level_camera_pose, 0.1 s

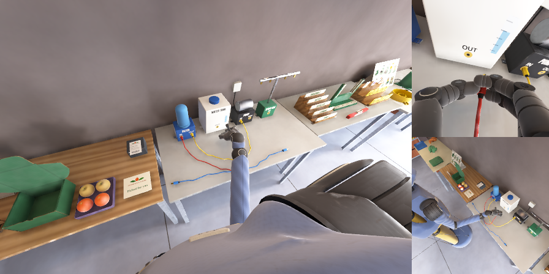R 159 801 740, -9 62 78, 91 -27 32, 0, tips 0 -12 159, 15 -2 157, -15 19 162. Base. Head -24 49. Camera 890, 0 76 65, 100 0 0
R540700435491562578591473532000t500500500i500500500m500500500 B500500500 E500500

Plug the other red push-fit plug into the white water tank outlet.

R533704438477562575584474547000t500516489i500494496m500481490
